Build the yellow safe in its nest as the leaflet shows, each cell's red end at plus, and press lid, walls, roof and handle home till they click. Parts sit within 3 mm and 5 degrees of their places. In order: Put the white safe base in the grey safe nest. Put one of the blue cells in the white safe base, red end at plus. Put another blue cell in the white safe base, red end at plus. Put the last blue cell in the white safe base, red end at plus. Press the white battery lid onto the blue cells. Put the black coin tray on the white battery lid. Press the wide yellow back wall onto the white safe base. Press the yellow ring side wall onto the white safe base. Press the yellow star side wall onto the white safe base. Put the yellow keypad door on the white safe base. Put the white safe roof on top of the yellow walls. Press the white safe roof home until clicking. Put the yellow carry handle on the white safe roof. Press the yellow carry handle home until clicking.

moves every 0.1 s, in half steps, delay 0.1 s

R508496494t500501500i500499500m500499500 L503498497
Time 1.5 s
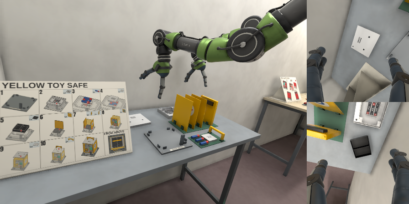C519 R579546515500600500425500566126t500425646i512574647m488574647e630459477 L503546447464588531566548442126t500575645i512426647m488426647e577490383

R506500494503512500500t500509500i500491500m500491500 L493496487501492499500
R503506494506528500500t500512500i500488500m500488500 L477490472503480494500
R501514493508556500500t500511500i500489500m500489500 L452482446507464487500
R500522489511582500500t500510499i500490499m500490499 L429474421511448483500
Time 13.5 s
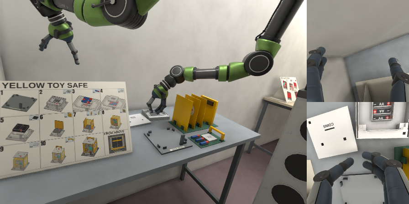C519 R512581452484598514589508545016t500483645i512516646m488516646e614503422 L398517433465583544594534510126t500575645i512426647m488426647e481475373

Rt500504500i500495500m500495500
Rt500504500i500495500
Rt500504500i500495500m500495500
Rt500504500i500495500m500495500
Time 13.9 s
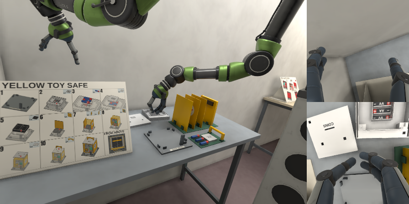C519 R512581452484598514589508545005t500489645i512510647m488511646e614503422 L398517432465583544594534510126t500575645i512426647m488426647e481475373

Rt500504500i500495500m500495500
R505488503t500490500i500510500m500510500 L501498491
R506470512500502497500t500480500i500520500m500520500 L498500479502500501500
R515468538494504491500t500473500i500526500m500527500 L493502468504500501500
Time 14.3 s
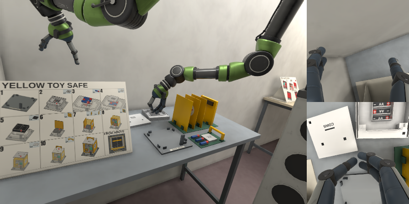C519 R512581452484598514589508545007t500487645i512511647m488511647e614503422 L398517432465583544594534510126t500575645i512426647m488426647e481475373

R526484577489506485500t500472500i500530500m500529500 L492504463508500503500
R538510615482508480500t500480500i500522500m500522500 L493504468508500503500
R548532639479508481500t500488500m500513500 L497502480
R550538633482508485500
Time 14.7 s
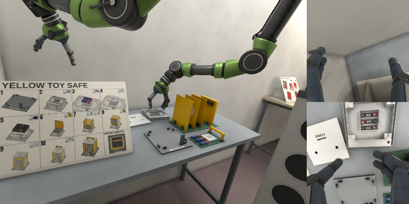C519 R517580468494600506591503541070t500456646i512543647m488543647e608501429 L396518426464581547593535511126t500575645i512426647m488426647e481477369

R545534610486506488500
R534522573493504493500
R519508538
hold
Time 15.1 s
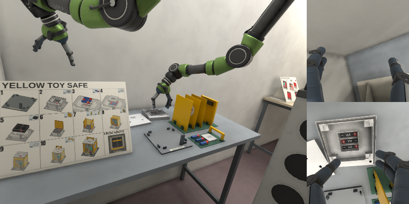C519 R523585483500600500593500538073t500454646i512544647m488544647e602497438 L396518426464581547593535511126t500575645i512426647m488426647e481477369

hold
hold
hold
R502500501
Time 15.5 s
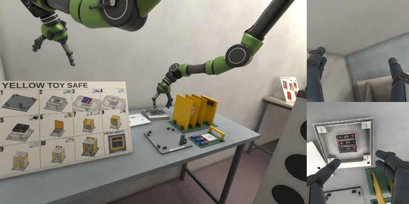C519 R523585483500600500593500538073t500454646i512544647m488544647e602497439 L396518426464581547593535511126t500575645i512426647m488426647e481477369

hold
L503498502
L503498502
hold
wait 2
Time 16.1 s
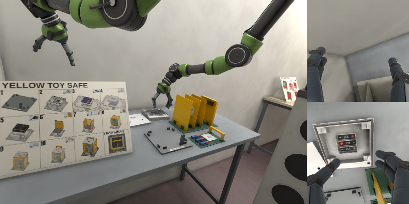C519 R523585484500600500593500538073t500454646i512544647m488544647e602497439 L396518426464581547593535511126t500575645i512426647m488426647e481477369

B503502500
B510509500
B518515501
B518515501
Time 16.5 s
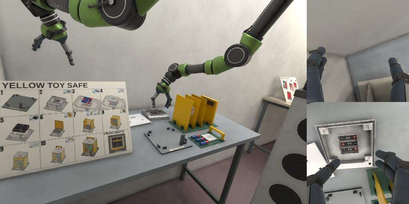C519 R521584484499600500593500538073t500454646i512544647m488544647e600497439 L394517427464580547593535511126t500575645i512426647m488426647e479476369

B511508501
L501500498
hold
hold
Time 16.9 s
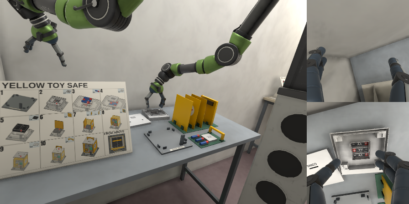C519 R513585486500600500592500538073t500454646i512544647m488544647e594498440 L386519428464581547593534512126t500575645i512426647m488426647e473477370

hold
hold
hold
hold
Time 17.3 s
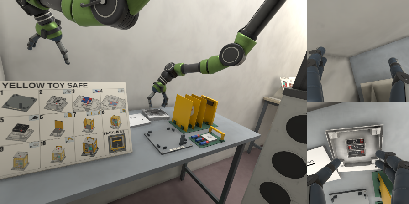C519 R516585485500600500592500538073t500454646i512544647m488544647e594497441 L389518428464580547593535512126t500575645i512426647m488426647e473476370

hold
hold
hold
hold
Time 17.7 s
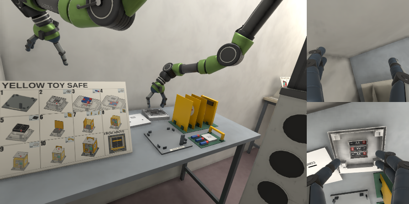C519 R515585485500600500592500538073t500454646i512544647m488544647e594497440 L388518428464581547593535512126t500575645i512426647m488426647e473477370

hold
R500516500
R498530499
R501540498
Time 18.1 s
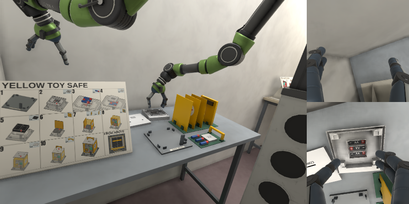C519 R515587485500600500592500538073t500454646i512544647m488544647e593497441 L388518428464581547593535512126t500575645i512426647m488426647e473476370

R504538498
R506526499
hold
R503502500
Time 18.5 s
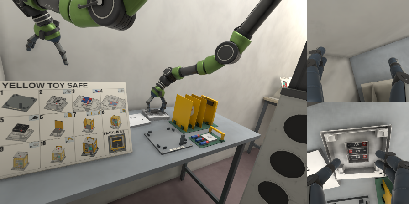C519 R515592485500600500592500538073t500454646i512544647m488544647e591496443 L388518428464581547593535512126t500575645i512426647m488426647e473477370

hold
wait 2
R503512500500502500500t500504500i500496500m500496500
R503526500t500505500i500495500
R503536500m500495500
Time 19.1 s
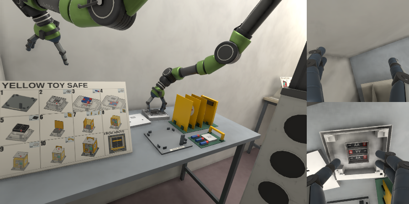C519 R515593485500600500593500538072t500455646i512544647m488544647e590495443 L388518428464581547593535512126t500575645i512426647m488426647e473477370

R503536500t500505500i500495500m500495500
R503524500t500505500i500495500m500495500
R503510500500500500500t500505500i500495500m500495500
Rt500505500i500495500m500495500
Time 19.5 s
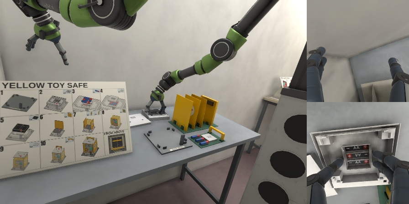C519 R515599485500600500593500537060t500461646i512538647m488538647e586492447 L388518428464581547593535512126t500575645i512426647m488426647e473477370

Rt500505500i500495500m500495500
Rt500505500i500495500m500495500
Rt500500499i500499500m500495500
Rt500505499i500496499m500496499
Rt500511497i500491498m500491498
Rt500517497i500488498m500488498
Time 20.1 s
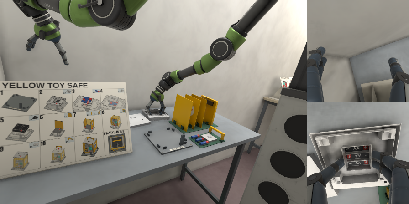C519 R515599485501600500593499537051t500466645i512534646m488534646e586492447 L388518428464581547593535512126t500575645i512426647m488426647e473477370

R504500498
Rt500516497i500488498m500488498
hold
R504490498
R503470500
R500446490499502502500
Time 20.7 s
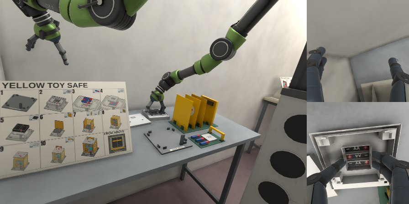C519 R515598485501600500593499537050t500467645i512534646m488534646e586492447 L388518428464581547593535512126t500575645i512426647m488426647e473477370

R496424470498510503500
R495420435497514505500
R494430395496516502500
R498448364
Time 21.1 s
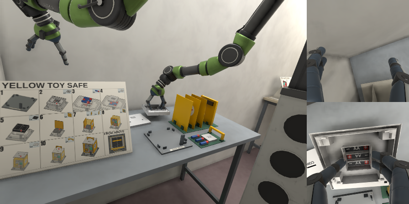C519 R514587479499600499595501532050t500467645i512534646m488534646e594498439 L388518428464581547593535512126t500575645i512426647m488426647e473477370

R503466347498500496500
R509480342501492496500
R513490340502488494500
R519496339503486495500
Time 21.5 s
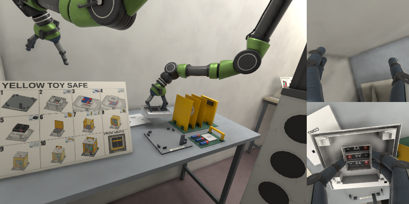C519 R514581454501600499595500532050t500467645i512534646m488534646e605503426 L388518428464581547593535512126t500575645i512426647m488426647e473477370

R523500340502484497500
R530506344500482500500
R535512351499480502500
R540522379498482503500
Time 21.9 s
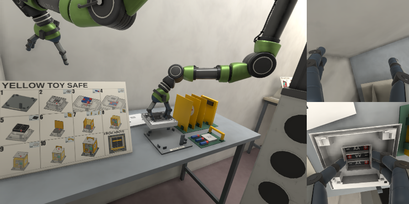C519 R518582428503600501591497541050t500467645i512534646m488534646e614504419 L388518428464581547593535512126t500575645i512426647m488426647e473477370

R544536421498486503500
R544544470
R541550507
R532540520
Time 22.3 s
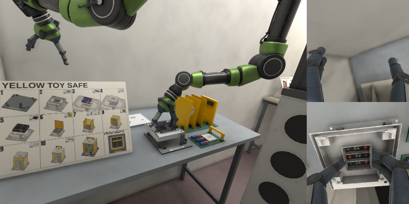C519 R525589416501600500588499547050t500467645i512534646m488534646e622505417 L388518428464581547593535512126t500575645i512426647m488426647e473476370

R520524517
hold
hold
hold
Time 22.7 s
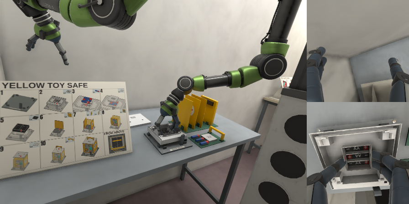C519 R527592418501600500588499547050t500467645i512534646m488534646e622505417 L388518428464581547593535512126t500575645i512426647m488426647e473476370

hold
hold
R502498501
R500498503
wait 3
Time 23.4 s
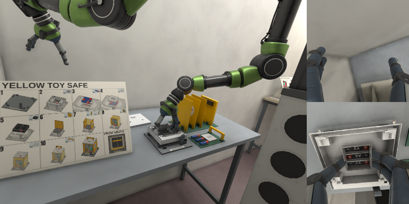C519 R527592418501600500588499547050t500467645i512534646m488534646e622505417 L388518428464581547593535512126t500575645i512426647m488426647e473476370

hold
R505502496
R506504495
R509508494
R508510496500498500500
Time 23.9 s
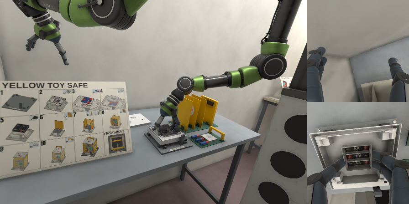C519 R528593418501600500588499547050t500467645i512534646m488534646e622505417 L388518428464581547593535512126t500575645i512426647m488426647e473476370

R507510497
R503510500
R500510500
R500512500
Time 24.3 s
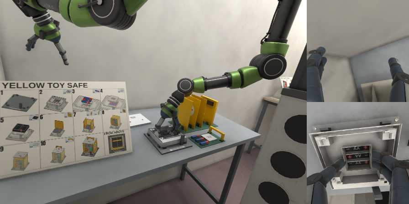C519 R528595417501600500588499548050t500467645i512534646m488534647e622505417 L388518428464581547593535512126t500575645i512426647m488426647e473476370

R501512498
R503510500
R503506500
hold
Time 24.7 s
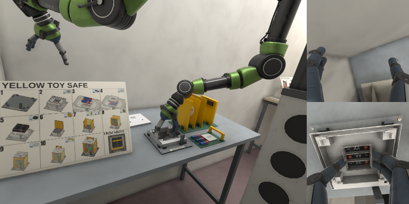C519 R528597417501600500588499548050t500467645i512534646m488534647e621505417 L388518428464581547593535512126t500575645i512426647m488426647e473476370

R503498500
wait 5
R501500498t500508499i500492499m500492499
Rt500501500i500499500m500499500
Rt500499500i500501500m500501500
R503496500t500497500i500502500m500502500
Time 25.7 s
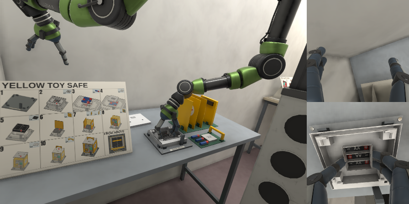C519 R528597417501600500588499548052t500467645i512535647m488535647e621505417 L388518428464581547593535512126t500575645i512426647m488426647e473476370

R503476500i500502500m500502500
R506452499t500498500
R528426498500502503500
R560414496499504504500t500498500m500499500
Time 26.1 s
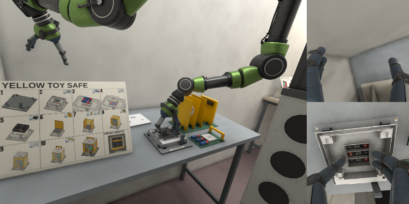C519 R529590417501600500588499548056t500464645i512537647m488537647e625504417 L388518428464581547593535512126t500575645i512426647m488426647e473476370

R603424490501508506500m500499500
R634444485499508504500
R654478480500508500500
R659504476496508495500
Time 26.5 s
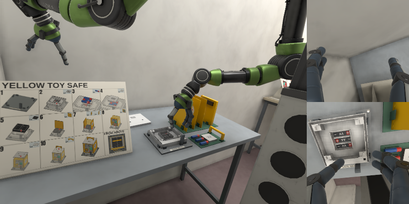C519 R544580416498600500589502545057t500463645i512537647m488537647e641503415 L388518428464581547593535512126t500575645i512426647m488426647e473477370

R653536478490516490500
R637556480485522487500
R601566486485522490500
R563564491490518493500
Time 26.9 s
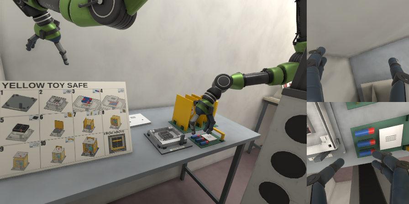C519 R569586412503600494593499536057t500463645i512537647m488537647e661496413 L388518428464581547593535512126t500575645i512426647m488426647e473476370

R531544495
R511524498
hold
hold
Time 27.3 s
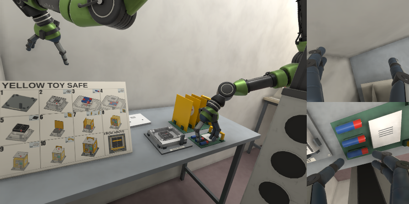C519 R574593411505599491595498531057t500463645i512537647m488537647e663495412 L388518428464581547593535512126t500575645i512426647m488426647e473476370

R503500500
hold
R503506500t500502500i500499500m500498500
R501516498t500507499i500495499m500495499
R498524496t500502500i500498500m500498500
R493526495t500508499i500493499m500494499
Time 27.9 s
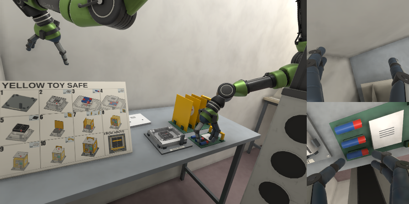C519 R574596411505599491595498531050t500467645i512535646m488534646e662496413 L388518428464581547593535512126t500575645i512426647m488426647e473476370

R492520494t500498501i500499500m500501500
Rm500501500
R500504497
hold
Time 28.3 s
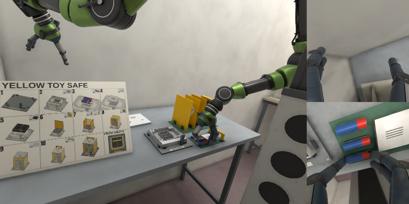C519 R573598411505599491595498531050t500466645i512533646m488534646e660496414 L388518428464581547593535512126t500575645i512426647m488426647e473476370

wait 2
Rt500509500i500493500
Ri500495501
Rt500509500i500494501
Rt500509500i500495501
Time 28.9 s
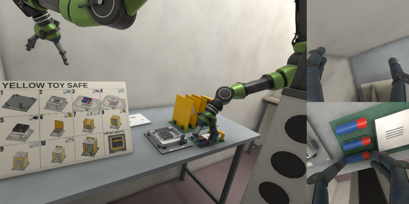C519 R573598410505599491595498531047t500470646i512533647m488534646e660496414 L388518428464581547593535512126t500575645i512426647m488426647e473476370

Rt500509500i500494501
Rt500510499i500493500
Rt500509499i500492500
Ri500491499
Rt500507499i500490499
